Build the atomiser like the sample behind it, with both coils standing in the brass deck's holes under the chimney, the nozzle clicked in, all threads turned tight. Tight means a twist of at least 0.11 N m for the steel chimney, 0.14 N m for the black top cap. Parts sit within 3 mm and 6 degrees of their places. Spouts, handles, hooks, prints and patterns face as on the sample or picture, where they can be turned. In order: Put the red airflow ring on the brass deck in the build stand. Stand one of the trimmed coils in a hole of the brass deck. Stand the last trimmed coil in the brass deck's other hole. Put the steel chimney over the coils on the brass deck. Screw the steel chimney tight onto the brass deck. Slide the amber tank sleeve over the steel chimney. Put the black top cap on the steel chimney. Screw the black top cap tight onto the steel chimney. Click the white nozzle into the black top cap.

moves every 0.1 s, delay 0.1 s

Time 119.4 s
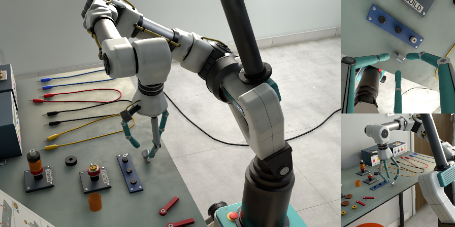C535 R485677465494599516466483593043t500472699i524513699m476514699e454611535

hold
R501505499
R501509499500499500500
R501513499
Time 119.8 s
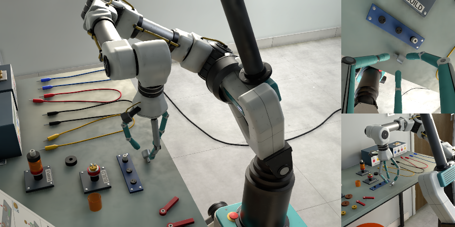C535 R485679465494599516466483593043t500472699i524513699m476514699e454611535

R501514499t500502500i498499500m501499500
R501514499t500503499i496498499m503498499
R501513499t500504499i495497499m505497499
R501511499t500500501i499500500m501500500
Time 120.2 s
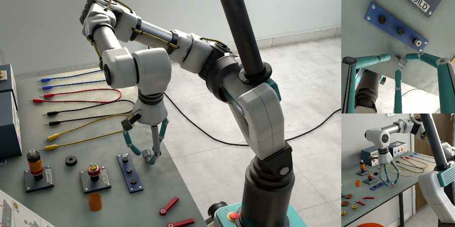C535 R485684465494599516466483592037t500474699i521512699m478513699e453614534

R502509499t500502500i497498500m503498500
R502506499t500499501i502501501m498501501
Ri502501501
R501501500
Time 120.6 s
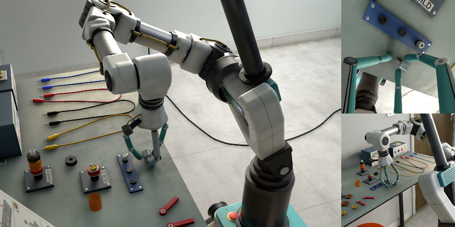C535 R485687465494599516466483592034t500476699i520511699m480512699e452615533

Rt500500501i498499500m502499500
Rt500503501i495498500m504498500
hold
Rt500500501i499500500m499500500
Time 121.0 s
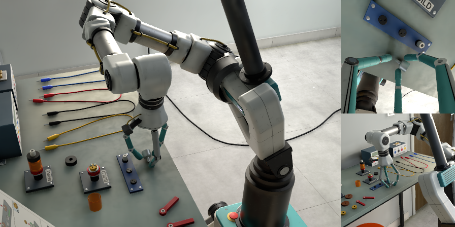C535 R485687465494599515466484592030t500478699i518511699m481511699e452615534

Rt500503499i495497498m505497499
Rt500504499i494496498
hold
Rt500501500i496498499
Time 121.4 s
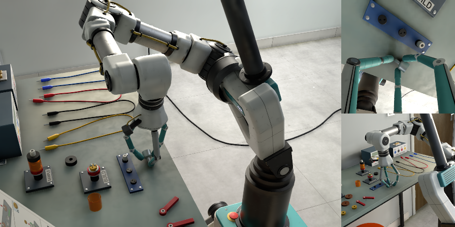C535 R485687465494599516466483592024t500483698i516508699m482509699e452616534

hold
hold
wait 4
R501496500
R501492500
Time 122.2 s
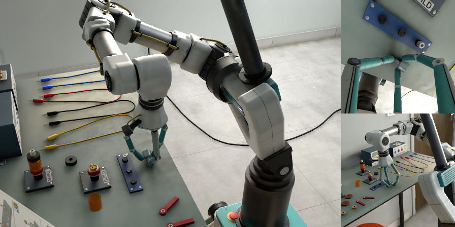C535 R485687465494599516466483592023t500483698i516507699m483509699e452615534

R501488499e502493503
R502486499
R502486499
R502488500
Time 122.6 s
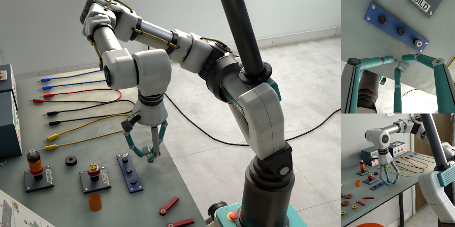C535 R485684465494599516466483592023t500483698i516507699m483509699e453613534

R501491500
hold
hold
R501499499
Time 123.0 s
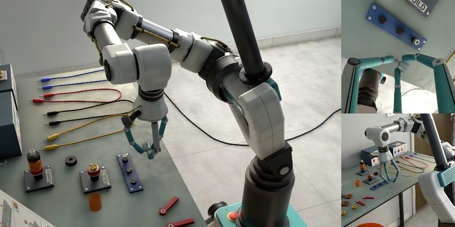C535 R485681465494599516466483592023t500483698i516507699m483509699e454612534

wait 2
R501496500496500499500
R501494501491500497500
R501492502484500494500
R502494503478500492500
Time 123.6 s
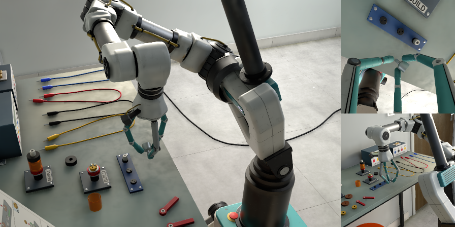C535 R485680465495599512466487593023t500483698i516507699m483509699e453612537

R501495504475500491500
R501496504473500490500
R502496504473500490500
R502497503473500490500e497544565
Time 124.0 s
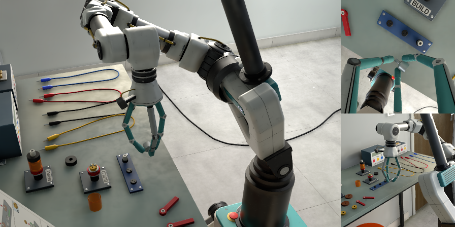C535 R486679464505599485466516592023t500483698i516507699m483509699e448621556

R502498502473500490500
R502498502473500490500
R502499502473500490500
R502499502473500490500
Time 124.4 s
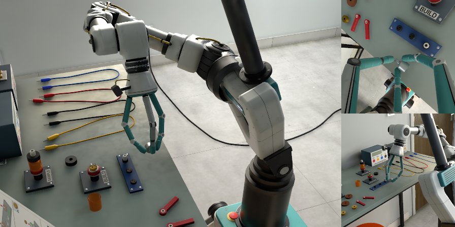C535 R487677463517587454470549582023t500483698i516507699m483509699e448636577

R502500502473500490500
R503501501473499490500e526553555
R502506501477500492500
R502510500482500494500
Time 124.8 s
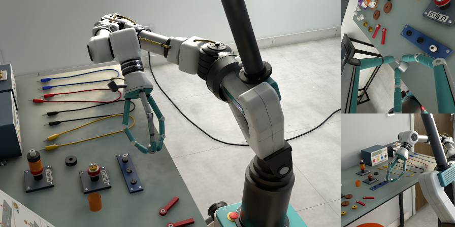C535 R488676463526566430477575562023t500483698i516507699m483509699e454654596

R502513500489500496500
R502512499
R502508499
hold
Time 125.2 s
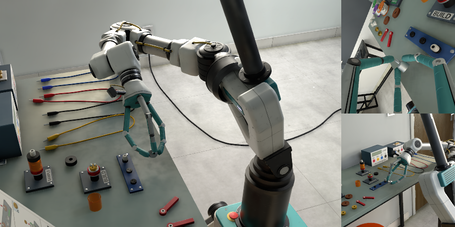C535 R489679462530552420482585549023t500483698i516507699m483509699e459664605

R501501499
hold
hold
hold
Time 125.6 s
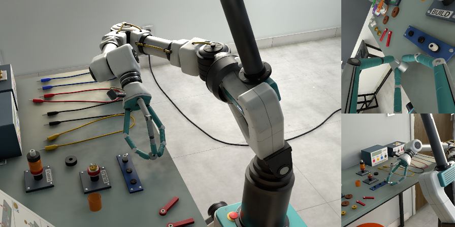C535 R489680462530552420482586548023t500483698i516507699m483509699e460665605

R502502497499500500500
R502505496498500499500
R502507496497500499500
R501507498
R501505500498500500500
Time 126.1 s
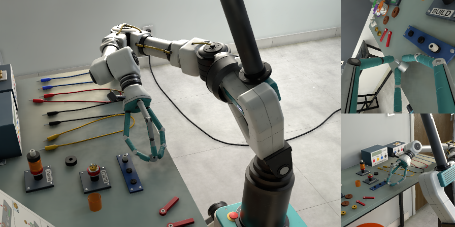C535 R489682461530550419483587547023t500483698i516507699m483509699e460667606

R500503503
R500501504
R500500505
R500500505
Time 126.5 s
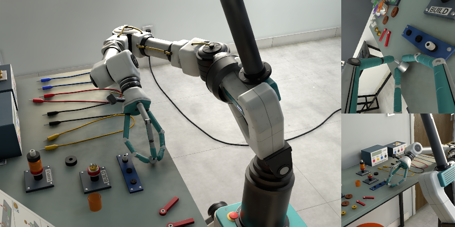C535 R488683462530548418483588545023t500483698i516507699m483508699e462668607

R499500505
R499500505t500498501i501503501m501501500
R500500504
R500501504i501503501m501502501
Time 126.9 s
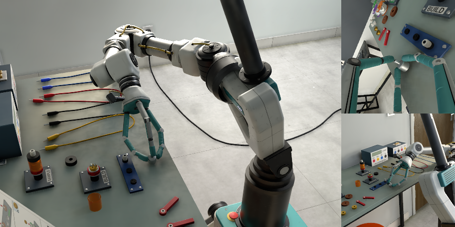C535 R488684464530548418483588545024t500482699i516507699m483508699e463669610

R500501503i499502501
Rm502501500
hold
hold
